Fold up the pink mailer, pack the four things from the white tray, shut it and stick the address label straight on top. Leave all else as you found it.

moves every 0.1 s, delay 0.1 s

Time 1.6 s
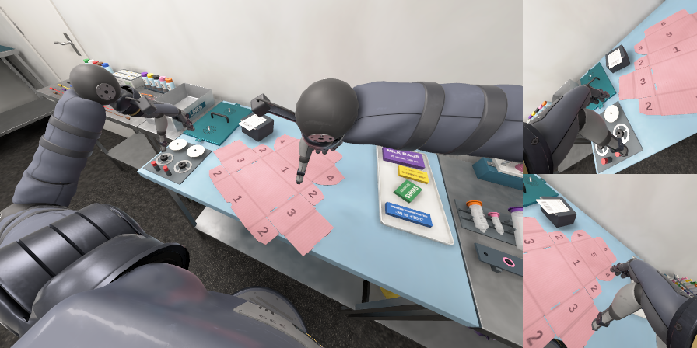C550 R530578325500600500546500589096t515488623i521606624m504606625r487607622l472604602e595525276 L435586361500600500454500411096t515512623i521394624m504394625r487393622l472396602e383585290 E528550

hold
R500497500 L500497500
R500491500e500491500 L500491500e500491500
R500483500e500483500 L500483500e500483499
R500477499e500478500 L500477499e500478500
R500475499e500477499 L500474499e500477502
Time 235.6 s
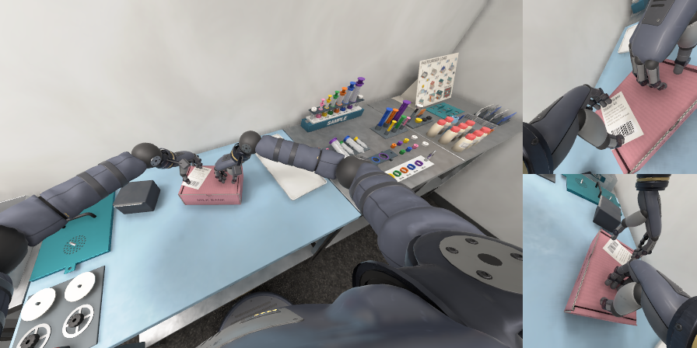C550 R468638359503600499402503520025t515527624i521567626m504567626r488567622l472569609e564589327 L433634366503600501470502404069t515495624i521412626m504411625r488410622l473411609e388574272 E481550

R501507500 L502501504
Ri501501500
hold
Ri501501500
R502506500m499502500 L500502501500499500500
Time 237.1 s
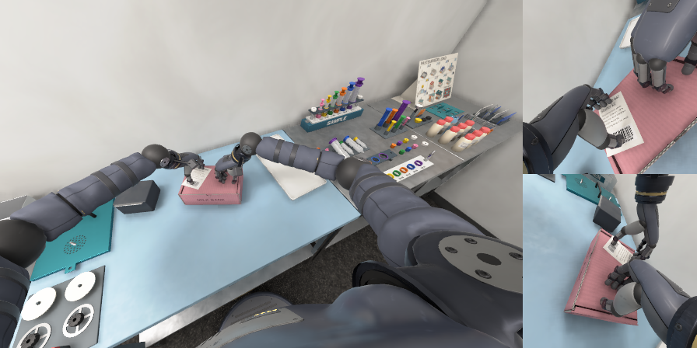C550 R467638360502600500402502520025t515527624i521567625m504567625r488567622l472569609e564590328 L433638369500600500477500403068t515495624i521412626m504412625r488410622l473411609e391576275 E481550

Rm501502502 L496503501499492500500
L496503501499493500500
L498503501499495500500
L498503501m499499501
hold
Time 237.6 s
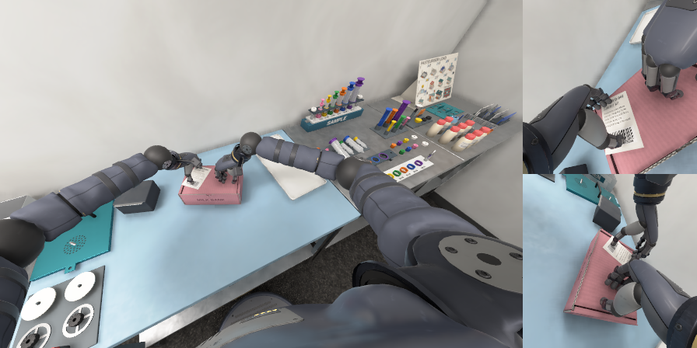C550 R467638360502600500402502520025t515527624i521567625m504567625r488567622l472569609e564589328 L432638369500600501489501401068t515495624i521412626m505411625r488410622l473411609e391576275 E481550

hold
L496499500506500500500
Rm500503501 L494496499513500499500
Ri500501500 L495498500510500499500
L496503501m500501500
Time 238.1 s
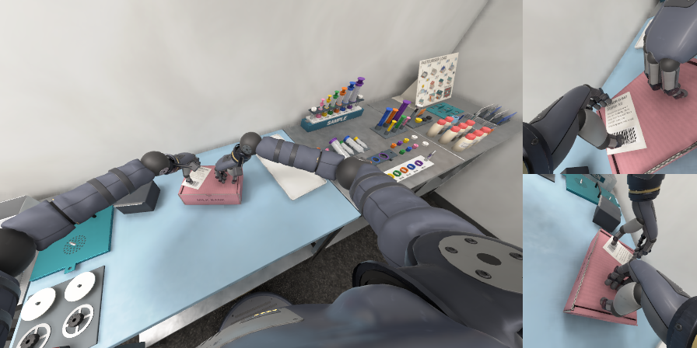C550 R467638360502600500402502520025t515527624i521567625m504566625r488567622l472569609e564589328 L431637369501599513489513401069t515495624i521412626m504410626r488411622l473411609e388577271 E481550

Ri500501501 L498506502
L500509502500500500500
L502509501t499499501
Rm499503501 L505509499m500500499
Rm499502501 L507509499t501498501
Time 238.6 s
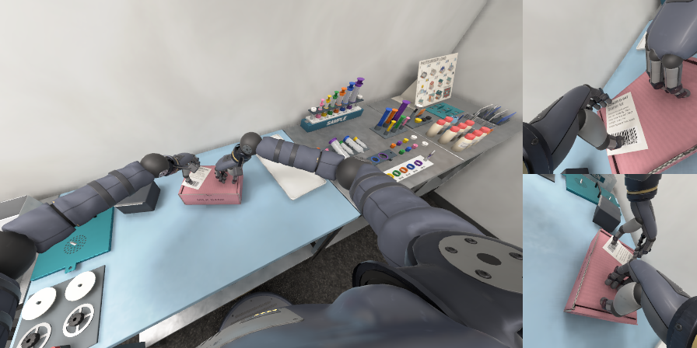C549 R467638360502600500402502520026t515527624i521568626m504568626r488567622l472569609e564590328 L430637370501599514489514402070t514497624i521412626m504411626r488411622l473411609e388578271 E481550

Ri501500500 L508509499
Rm500502501 L509509499t506498501
L509509499t509498501
L507509499t510498501
L504509500t512498501
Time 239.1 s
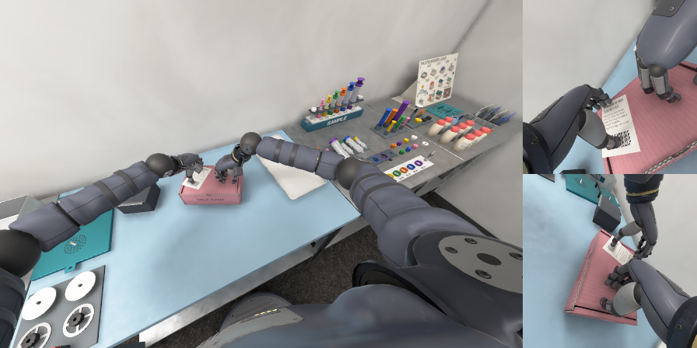C549 R468638360502600500402502520025t515527624i521567626m504567625r488567622l472569609e564589328 L434637369501599513489513401069t508495624i521412626m504411625r488411622l473411609e389579272 E481550

Lt512498501
Ri500500499m500501501 Lt512498501
L501508500t511498500
R501508500 L501503500
L502496500
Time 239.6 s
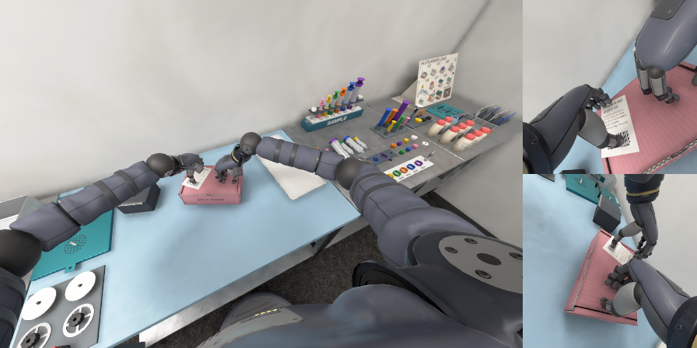C549 R468638360502600500402502520025t515527624i521567625m504567625r488567622l472569609e564589328 L435637369501599513489513401069t514495624i521412626m504411625r488411622l473410609e390579272 E481550

R502509500i500500501 L499488500
L494482498t496501500
L491484497t493501500e491488495
R502510500 L492488498t493501500
Ri499501500m501503502 L495494500t496501500
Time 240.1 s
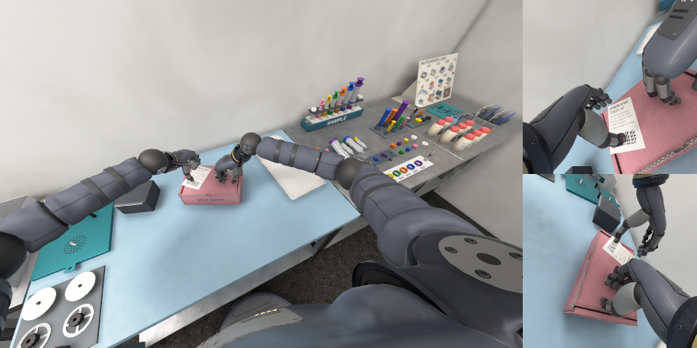C549 R467639360501600500402501520024t515527624i521566625m504566625r488567622l472569609e564590328 L432631368501599514489514402068t518494624i521412626m504411625r488411622l473410609e387576270 E481550

L498499501
hold
Ri500502501
Rm500504502 L500501501
Ri500503501
Li500499500m500501500
Lt500504500i499495500m500512498r500507499l500501500
Rm500505502 Lt500510500i497489500m501531483r500525491l502518502
Lt500515499i495487499m502542461r501544469l506543489
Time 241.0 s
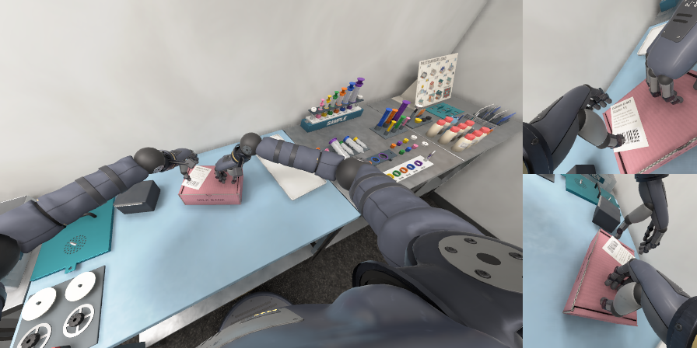C550 R467639360501600500402501520024t515527624i521566625m504566625r488567622l472569609e564590328 L432629367501599514489514402069t515496624i521410626m504414625r488412622l473411609e386575269 E481550

Lt500513498i496488498m502531455r502539453l506548463
Ri500504500 Lr501522457l503529449
Rm499505502 Lr501506475l500507464
Ri500504501 Lm500500495l499497484
Rm499505503 Lr501500498
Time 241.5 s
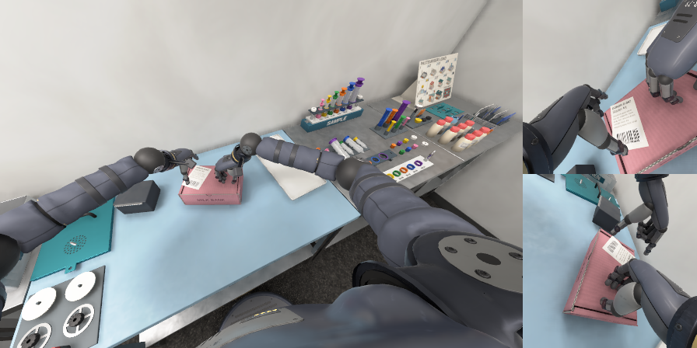C550 R467639360501600500402501520024t515527624i521566625m504567625r488567622l472569609e564590328 L432629367501599514489514402071t515512623i516394624m506456576r489460570l479463565e386575269 E481550

Lr500500498l500499497
Ri501504501 Lr500500499
hold
Rm500505503 Lt500498501i500501500
L497502499501504499500t500484502i500509502
L493502496502510498500t500482502i499511502
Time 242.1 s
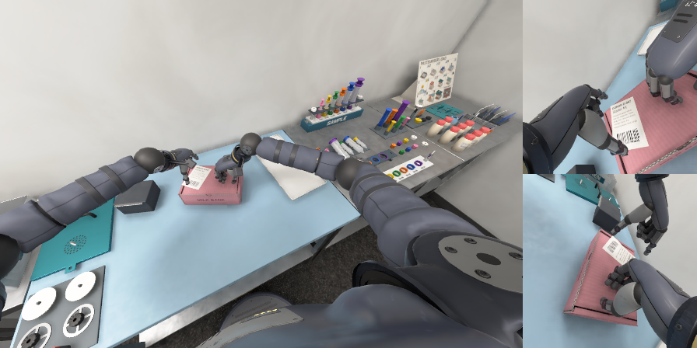C549 R467639360501600500402501520025t515527624i521567625m504566625r488567622l472569609e564590328 L432629367501599514489514402070t515511623i516395624m506456574r490460566l478461560e386575269 E481550

L490502494502514498500i499516501
L490501494503516497500t500490500i500512500
L490502495503516497500t500488500i500510500
L490502495503516497500t500487500i500511500
Rm500506503 L490501495504516498500t500489500i500512500
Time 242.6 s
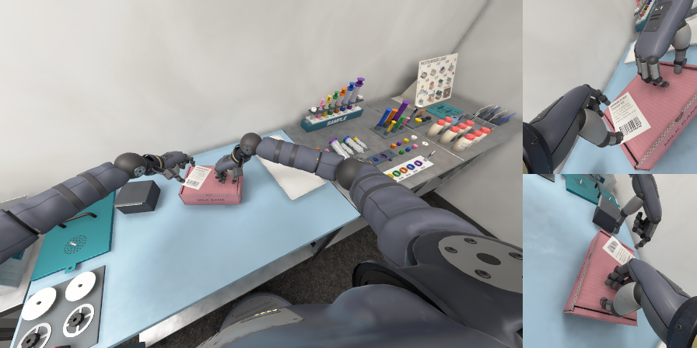C549 R467639360501600501402501520025t515527624i521567625m504566625r488567622l472569609e564590328 L428630364509598517466519408040t515490625i515414625m506456574r490460566l478461560e380573264 E481550

Ri501503501 L490502495504516498500t500491500i500511500
L490502494503516497500t500492500i500512500
Rm499506503 L490502494503516497500
L490502494503516498500t501491498i501511498m500500499r500500499l501499499
Ri500503501 L491503495503516498500t500497500i500504500m500500501r500499500l501500500
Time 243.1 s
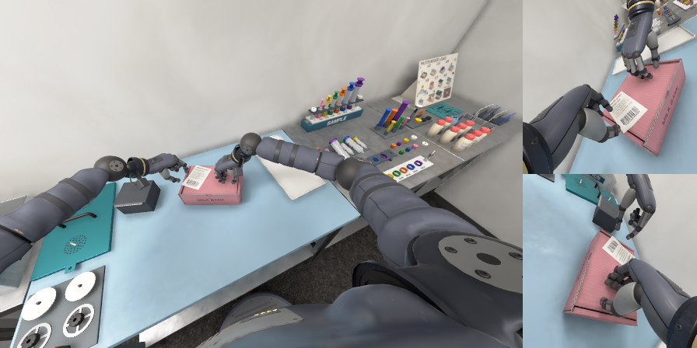C549 R467639360501600500402501520025t515527624i521567625m504566625r488567622l472569609e564590328 L422630360520596520441528425016t515475625i515432626m506456574r490460566l478461560e379578259 E481550

L491503495503516497500t500491498i501510498m500500499r500500499l500500499
Rm500507503 L491503496503516497500t501481494i502519494m500500497r500500497l500500498
L492503497504516498500t500496499i500504499m501500500r500501500l500499500
L493504497504516498500t500507502i499492502m500500502r500500501l500500501
L496506498502513498500t499511503m500500502
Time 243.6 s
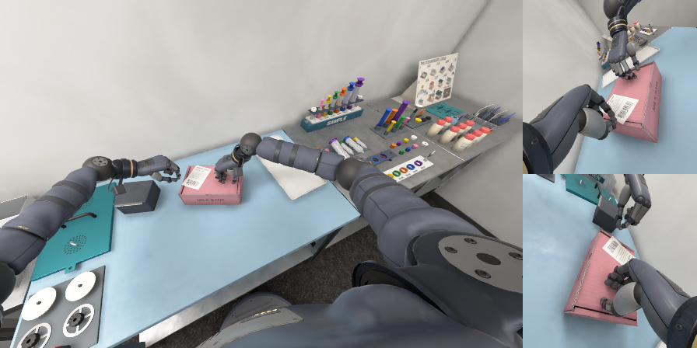C549 R467639360501600500402501520025t515527624i521567626m504567625r488567622l472569609e564590328 L418631357530594519423535447000t516462622i517445623m506456572r490460565l479461558e382584260 E481550

L498508499501507499500m500500501e505500508
Ri499502501 L499510501
L500510502
L502510503
L503510504
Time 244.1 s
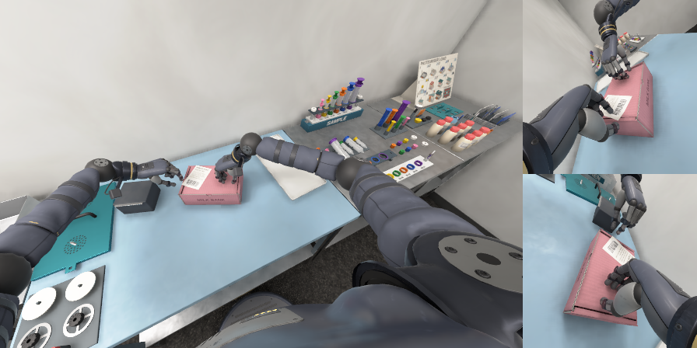C549 R467638360501600500402501520025t515527624i521567626m504567626r488567622l472569609e564590328 L418635356533593518419537455010t515471624i516436625m507456574r490460566l478461560e386585264 E481550

Ri500502500m500507502 L503510504
L503508503
L502506503
Ri499502500 L502504503
L502503503
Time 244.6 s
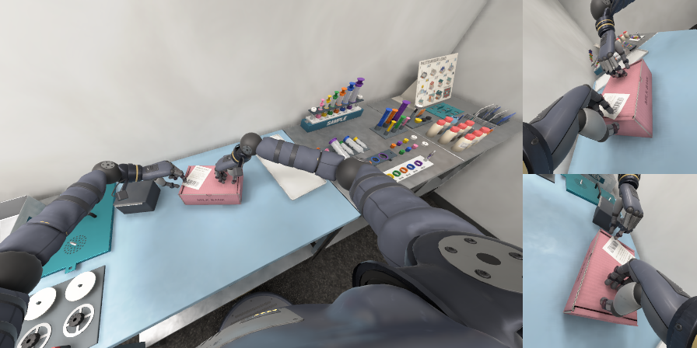C549 R467639360501600500402501520025t515527624i521567626m504567625r488567622l472569609e564590328 L420638357533593518419537455010t515471624i516436625m507456574r490460566l478461560e388587265 E481550

L502503503
Ri500501500 L502503503
L502503503
hold
Rm500507503
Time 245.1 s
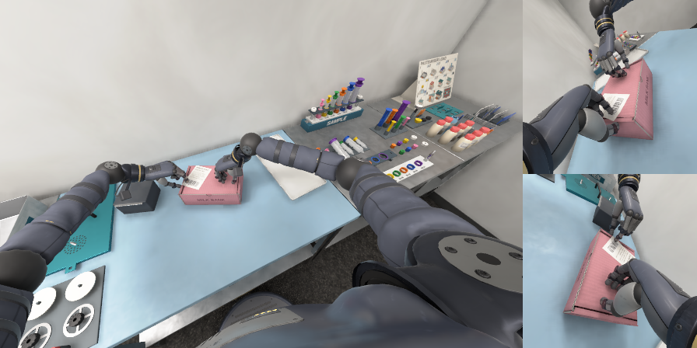C549 R467639360501600500402501520025t515527624i521567625m504567625r488567622l472569609e564590328 L421639358533593518419537455010t515471624i516436625m507456574r490460566l478461560e389588266 E481550

hold
L500501502
Ri500500501
L501501502
L502500503
L502500504
Rm500507503 L502499504
L502499503t500497500
L502498502
